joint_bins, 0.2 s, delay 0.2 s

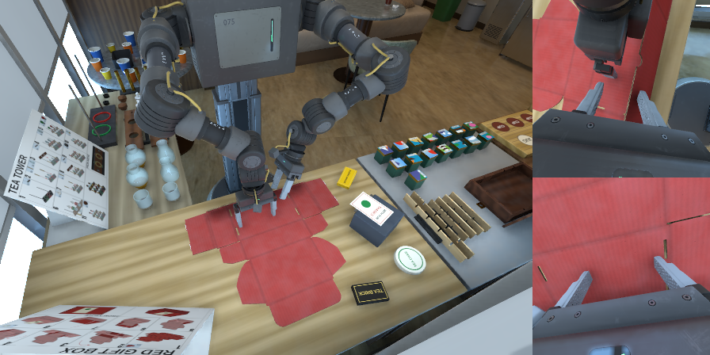R joints 87 11 -124 90 -54 -11 -14, 525 -116 16, 14 1 -99, 5 -100 0, 110. L joints 84 13 -117 107 -34 -29 -101, 481 -21 70, 29 -45 -85, -95 -5 -30, 60. Torso joints 784. Base. Camera 1017 -266 787, -63 23 -74, 34 94 1

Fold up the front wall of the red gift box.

128 128 128 128 128 128 128 255 128 127 128 139 123 119 136 107 128 128 128 128
